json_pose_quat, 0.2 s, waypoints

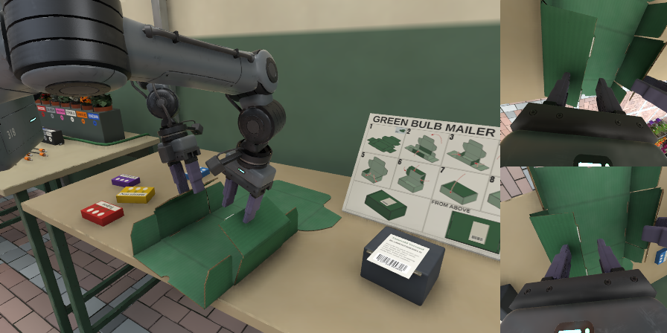R 518 -240 137, -17 26 -95, -52 79 31, 51. L 433 -107 141, 17 -25 -95, 52 -80 30, 50. Base. Camera 374 -795 458, 28 89 -37, 95 -31 -3
{"right": {"position": [0.518, -0.240, 0.137], "rotation": [0.047, 0.283, -0.946, -0.150], "gripper": 0.051}, "left": {"position": [0.433, -0.107, 0.141], "rotation": [0.145, 0.947, 0.284, 0.044], "gripper": 0.050}, "base": [0.000, 0.000, 0.000]}

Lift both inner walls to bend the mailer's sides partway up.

{"right": {"position": [0.568, -0.320, 0.122], "rotation": [0.024, 0.285, -0.955, -0.077]}, "left": {"position": [0.391, -0.043, 0.132], "rotation": [0.072, 0.955, 0.287, 0.021]}}
